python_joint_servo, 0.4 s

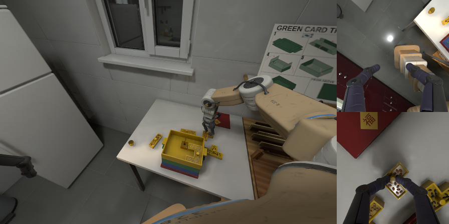R joints 79 39 -123 60 -56 -1 -62, 415 -489 838, 0 -22 -98, -100 1 0, 10, tips 0 -13 145, 0 13 146. L joints 130 38 -108 116 -83 31 -104, 341 264 1166, 0 0 -100, 0 -100 0, 59, tips 0 38 146, 0 -38 146. Torso joints 605. Base. Head -26 43. Camera 92 -37 1479, 66 -32 -68, -44 -90 0
right.servo_j([1.385, 0.686, -2.151, 1.055, -0.981, -0.009, -1.085])
right.gripper.move(0.010)
right.move_thumb(0.000, -0.013, 0.145)
right.move_index(0.000, 0.013, 0.146)
left.servo_j([2.264, 0.657, -1.877, 2.030, -1.456, 0.535, -1.823])
left.gripper.move(0.059)
left.move_thumb(0.000, 0.038, 0.146)
left.move_index(0.000, -0.038, 0.146)
torso.move(0.605)
base.move(0.000, 0.000, 0.000)
head.move(-0.450, 0.750)

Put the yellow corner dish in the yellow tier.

right.servo_j([1.490, 0.730, -2.093, 1.201, -1.125, -0.058, -0.925])
right.gripper.move(0.000)
right.move_thumb(0.000, -0.007, 0.143)
right.move_index(0.000, 0.004, 0.143)
left.servo_j([2.264, 0.658, -1.877, 2.031, -1.456, 0.535, -1.822])
left.gripper.move(0.060)
left.move_thumb(0.000, 0.039, 0.146)
left.move_index(0.000, -0.038, 0.147)
base.move(0.000, 0.000, -0.001)
